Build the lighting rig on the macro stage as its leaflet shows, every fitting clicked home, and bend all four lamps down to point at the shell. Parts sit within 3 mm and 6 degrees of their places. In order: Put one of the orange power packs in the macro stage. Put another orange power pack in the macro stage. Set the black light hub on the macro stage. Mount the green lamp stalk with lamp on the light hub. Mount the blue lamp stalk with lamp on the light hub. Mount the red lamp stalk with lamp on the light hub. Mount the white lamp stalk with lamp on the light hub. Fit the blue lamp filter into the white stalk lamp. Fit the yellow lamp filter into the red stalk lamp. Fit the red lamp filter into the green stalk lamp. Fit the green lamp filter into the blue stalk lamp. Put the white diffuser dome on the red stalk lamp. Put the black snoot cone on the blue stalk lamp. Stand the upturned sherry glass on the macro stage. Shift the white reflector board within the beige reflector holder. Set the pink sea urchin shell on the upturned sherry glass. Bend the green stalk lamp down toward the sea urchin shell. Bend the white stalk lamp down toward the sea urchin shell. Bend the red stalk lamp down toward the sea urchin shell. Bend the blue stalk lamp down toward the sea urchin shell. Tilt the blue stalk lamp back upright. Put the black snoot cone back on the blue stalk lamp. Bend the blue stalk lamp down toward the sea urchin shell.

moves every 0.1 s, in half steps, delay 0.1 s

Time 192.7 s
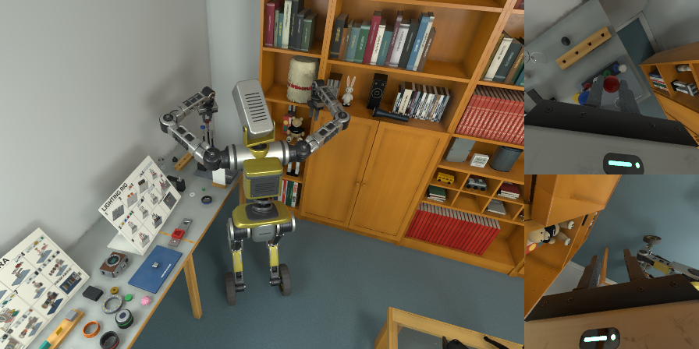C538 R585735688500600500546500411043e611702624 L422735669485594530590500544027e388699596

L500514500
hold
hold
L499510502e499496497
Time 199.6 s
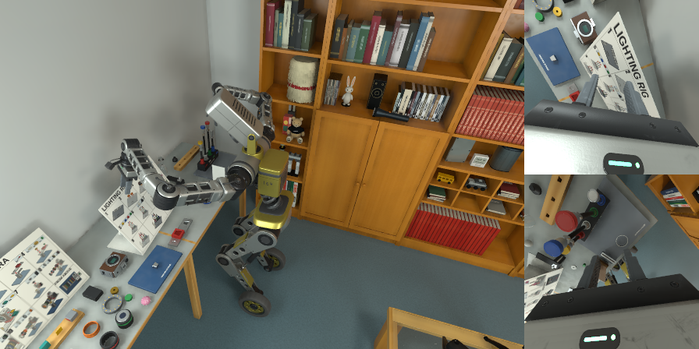C538 R443735661500600500585501553043e507706684 L356734506473595484435495576046e417701464

L485490415520442499500
L485492413518440499500
L483492413518440499500
L485492415516440497500
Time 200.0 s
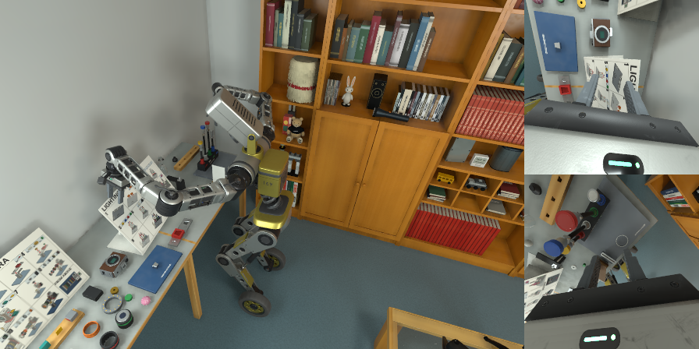C538 R443735661500600500585501553043e507706684 L352732488480597488410486540046e421703459

L487496417514442497500
L489500418514440497500
L493506420514440497500
L497512424512440495500
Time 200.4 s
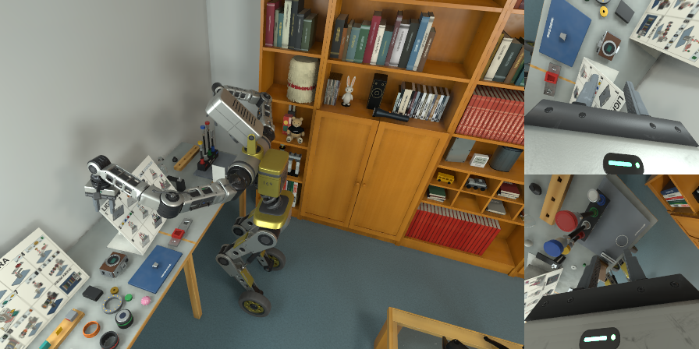C538 R443735661500600500585501553043e507706684 L350731470487599492401486496046e422704457

L504520428510440495500
L508528431508440496500
L512536435508440494500
L516542439508440494500e509510487
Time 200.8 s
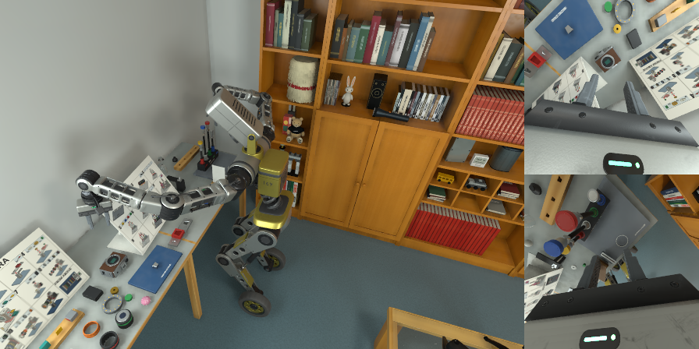C538 R443735661500600500585501553043e507706684 L351736454494600495413492452046e422706456

L523550443508438494500
L527556444506438494500
L531566450504440492500
L537572454503440490500
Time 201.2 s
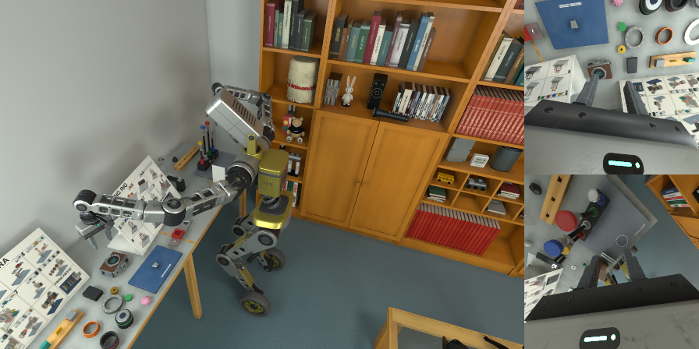C538 R443735661500600500585501553043e507706684 L356747442501600499443499418046e424709453

L541576455503438490500
L542578457502438492500
L542580457499440490500
L540580458499440488500
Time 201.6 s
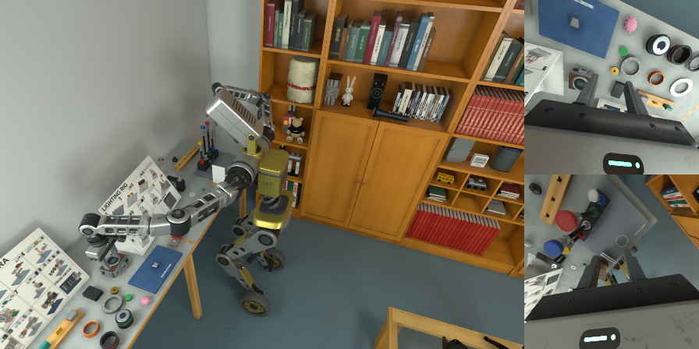C538 R443735661500600500585501553043e507706684 L364764433507600502485503401046e430716447

L536586462499442488500
L532594468497446490500
L519600481498456492500
L508598492498466494500
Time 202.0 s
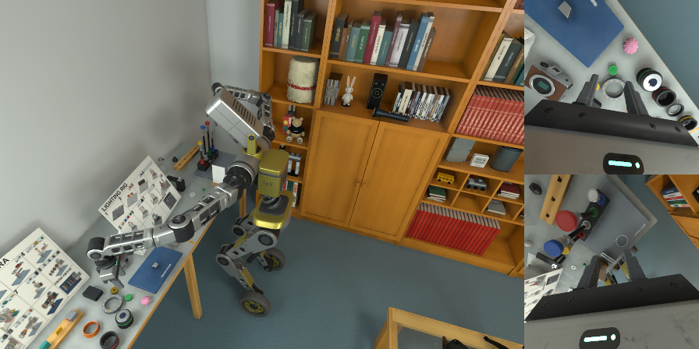C538 R443735661500600500585501553043e507706684 L372783425514599506527502404046e432722444

L502582500498482496500
L500560500500494498500
L500532500500498500500
hold
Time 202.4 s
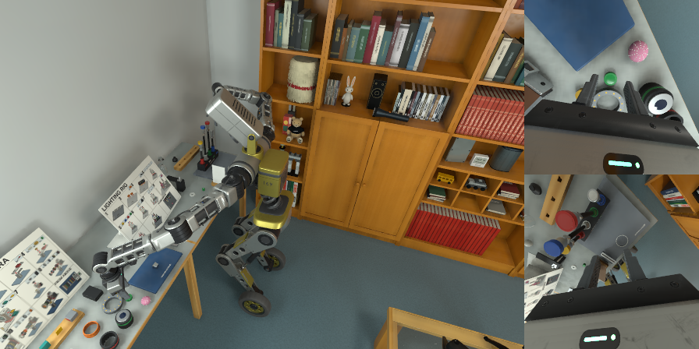C538 R443735661500600500585501553043e507706684 L372799425517598507538500408046e428727447

hold
hold
hold
hold
L496522500
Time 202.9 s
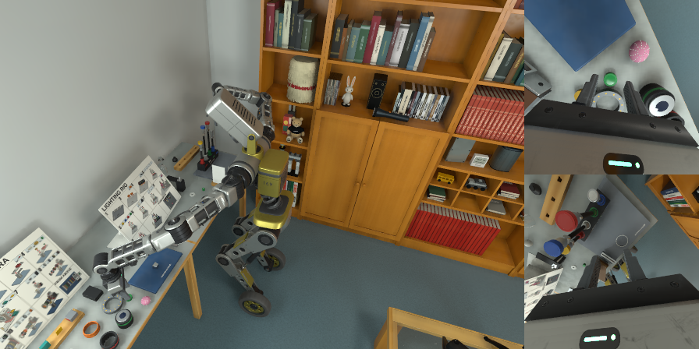C538 R443735661500600500585501553043e507706684 L372800425516598507538500408046e428728448

L492544498500502500500
L494546498
L498532498
L500516500
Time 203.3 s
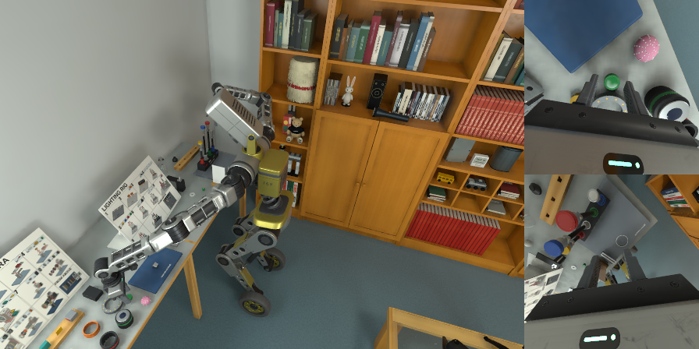C538 R443735661500600500585501553043e507706684 L371807425516598507537500407046e425732451

hold
hold
L500500500
L500500500500500500460
L500500500500500500460
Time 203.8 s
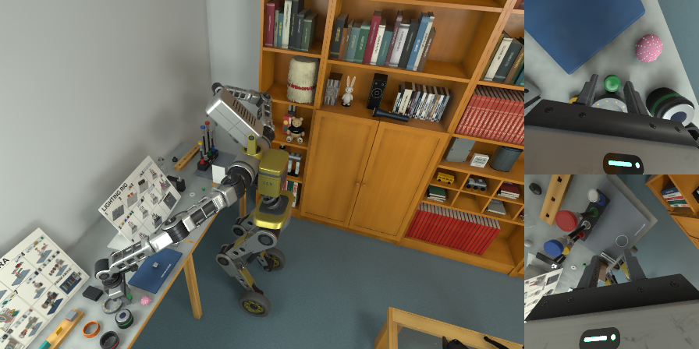C538 R443735661500600500585501553043e507706684 L371808425516598506538500407046e424733452

L500500500500500500460
L500500500500500500490
R498500498500498500500 L500496500500500500490
R491500483500488500500 L496476508500502500490
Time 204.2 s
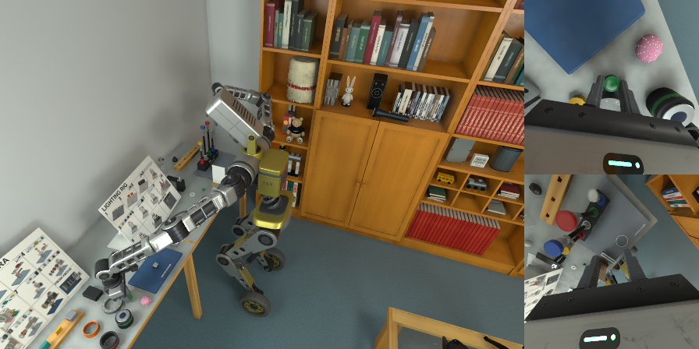C538 R443735661500600500585501553043e507706684 L371809425516598506538500407027e424733452

R482500465500474500500 L493452520500506502500
R475500447500460500500 L491432543500514502500e526452470
R472500436500452500500 L486424563500522502500
R476500429500448500500 L482420573500524500500
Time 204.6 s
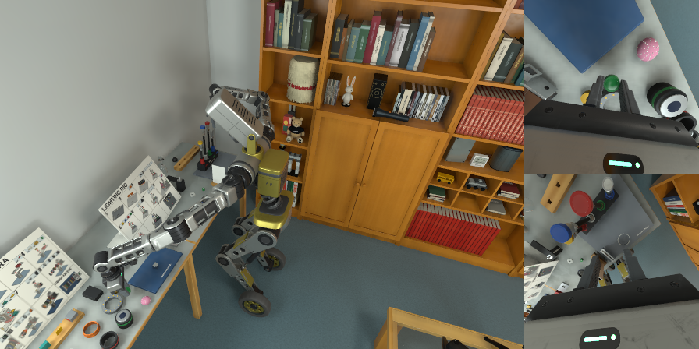C538 R440735654500600500574500567043e502703683 L370799429515599506533500405027e428727448

R482500429500450500500 L482420573500524500500
R491500442500460500500 L482420573502524502500
R495500456498470500500 L482420573502526502500
R499500476498484500500 L480420575500526500500
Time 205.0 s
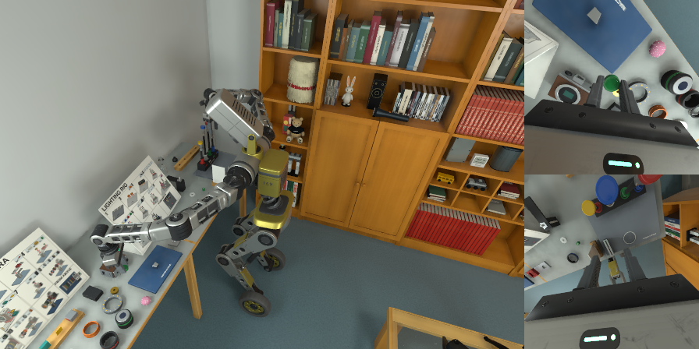C538 R436735640500600500546500589043e492700680 L366782445515599503515501401027e430721446

L480420575500524500500
L485422579500526500500
L491428583500528500500
L499442590500532500500
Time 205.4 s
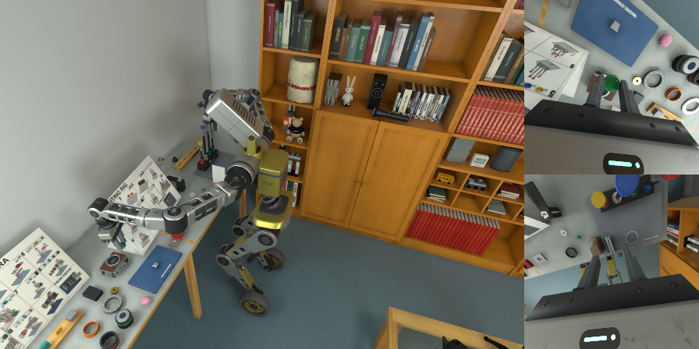C538 R436735637500600500540500592043e490699680 L362765461514599500496500400027e426716450

L510454596500534500500e483476521
L520470601500536500500e485478519
L530484602500538498500
L538498602500540498500
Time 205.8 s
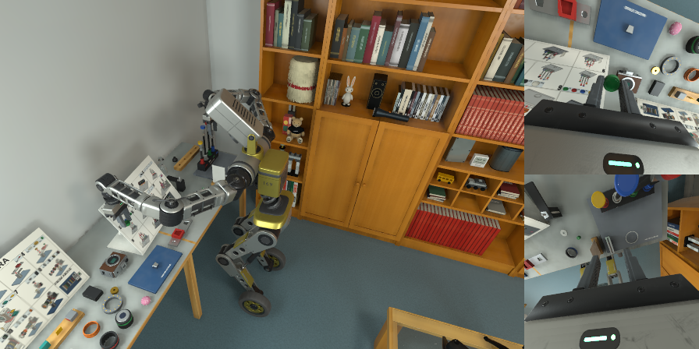C538 R436735637500600499540500592043e491699680 L364755481513599496471500404027e422711455

L540510600500540498500
L537532590500542498500
L532554574500544496500
L521564545500538496500
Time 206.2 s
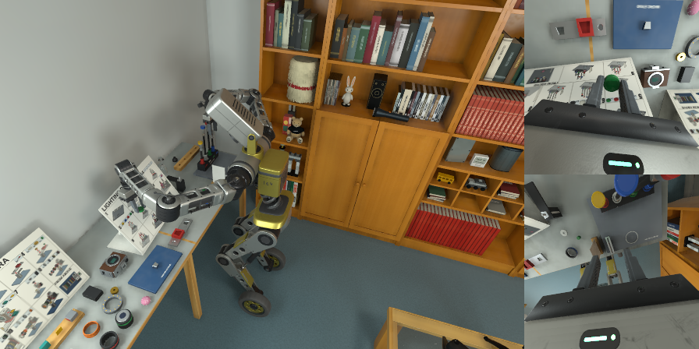C538 R436735637500600499540500592043e491699680 L372757502512599491444499417027e418711459

L507558520500528498500
L500536506500514500500
L500514500500504500500
hold
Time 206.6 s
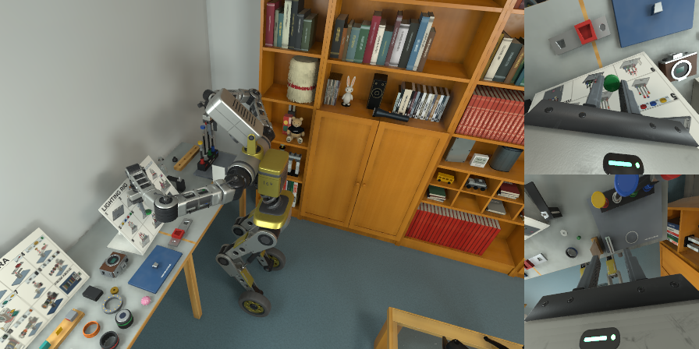C538 R435735637500600499540500592043e491699680 L375768509512598487428500431027e416714461

hold
B499500500
B493500498
L500498500 B481500494
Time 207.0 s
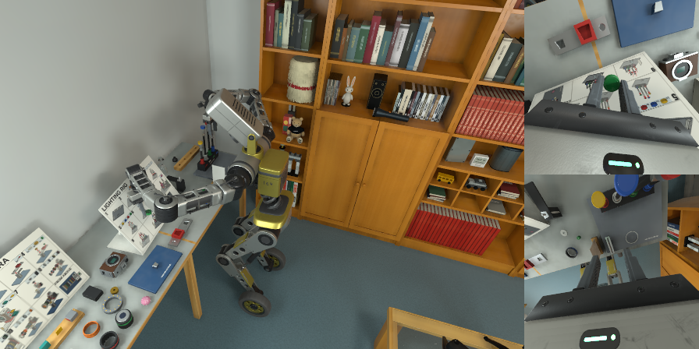C538 R436735637500600499540500592043e491699680 L375769508512598487427500431027e416714461

B467500489
B455501485
B446501482
B440501481
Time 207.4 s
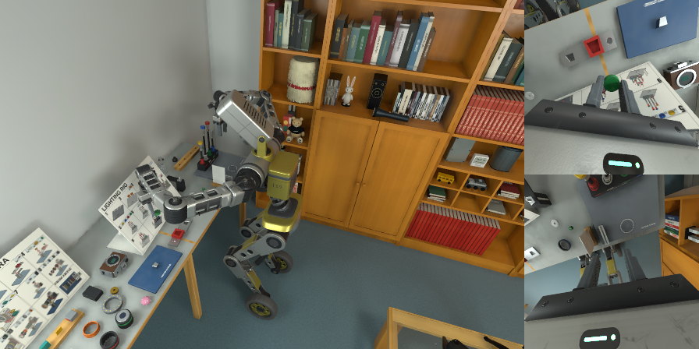C538 R453735634500600499543500590043e506699676 L388769508512598487425500434027e425714460

B437501480
L500500502 B437501480
B441501480
L500500500 B448501483
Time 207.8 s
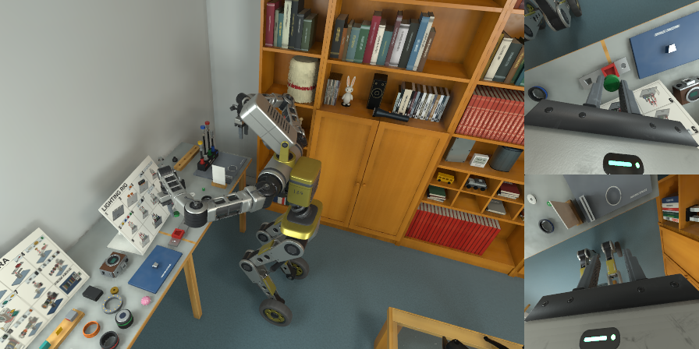C538 R483735628500600499549501587043e538699667 L411769506511599486421500438027e445714456

B458501486
L498502498 B470500490
B483500494
B495500496
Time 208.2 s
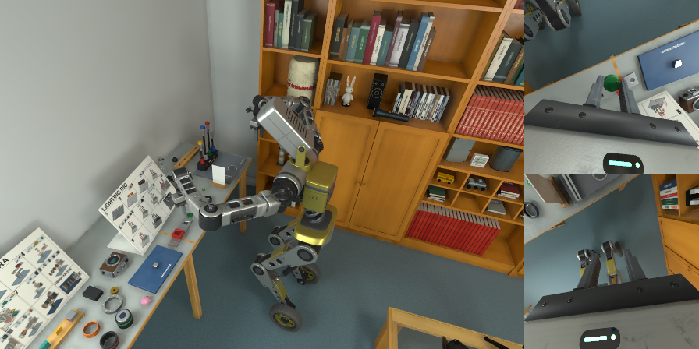C538 R502735623500600500552501585043e561699659 L425768504510599486419500441027e458714452

B501500488
B504500474
R502500502 L500498502 B504500459
L501498504 B504500447
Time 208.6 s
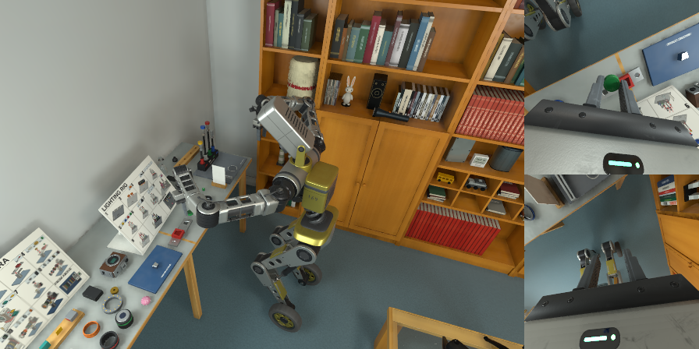C538 R506735627500600500556500583043e567699659 L423769512509599486416500446027e456714456

L501500502500502500500 B505500437
R503500501 L501500502 B506499431
B506499427
B506499426
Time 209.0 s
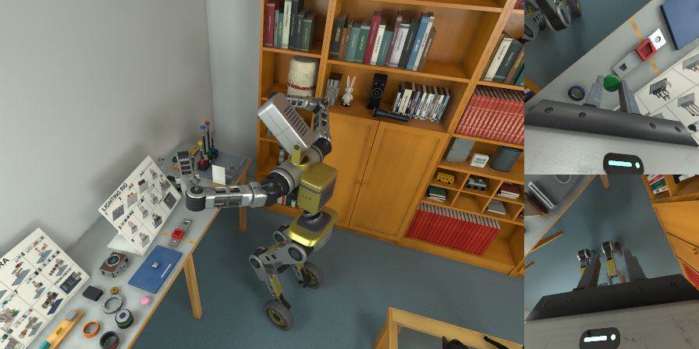C538 R523735636500600499571500570043e587699656 L419769540507598484407500463027e442714477

B506500428
B506500434
B505500443
B504500454
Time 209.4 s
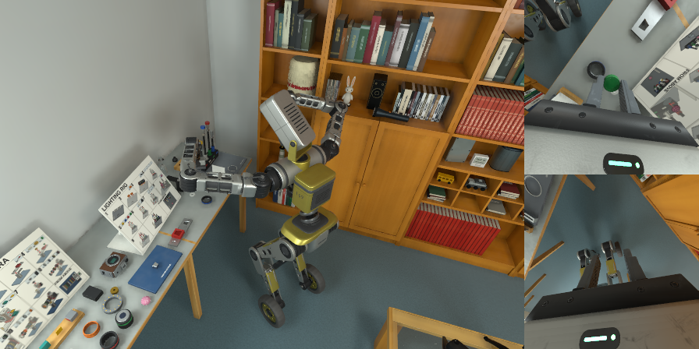C538 R543735643500600500584501554043e611699649 L422769570503598483401500483027e430714504

B503500467
R497500500 L499500498 B502500481
B503500495
R497500500 L499500496 B511500503
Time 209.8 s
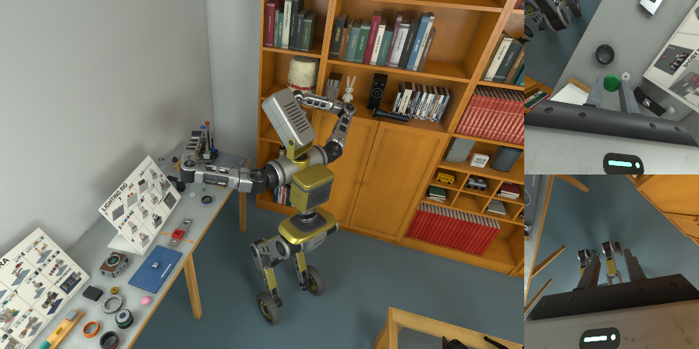C538 R551735644500600500588501547043e621699643 L424769582501598483400500492027e427714519

B523500508
B537500511
B548500514
R498500501 B557501516
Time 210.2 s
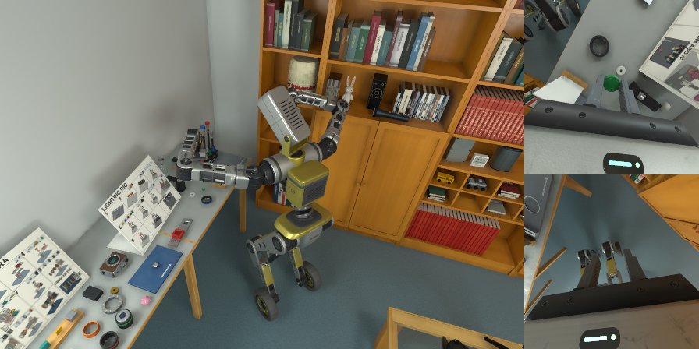C538 R542735653500600500587501549043e614699652 L417768587502599483401500489027e422714523

B562501517
B564501518
B563501518
B560501517
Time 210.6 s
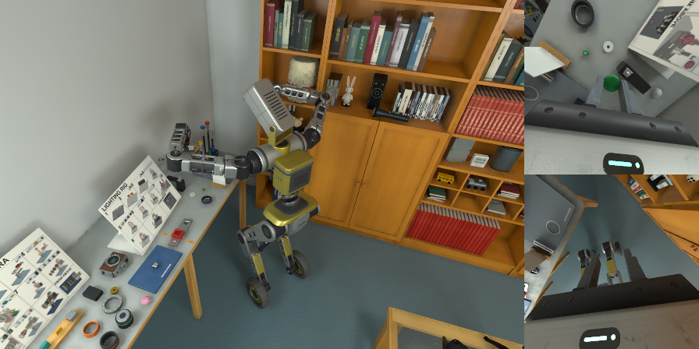C538 R520735674500600499584500554043e593699676 L399769602503599483401500484027e408714537

L500500500500498500500 B554501515
B544501513
B533500510
B520500506
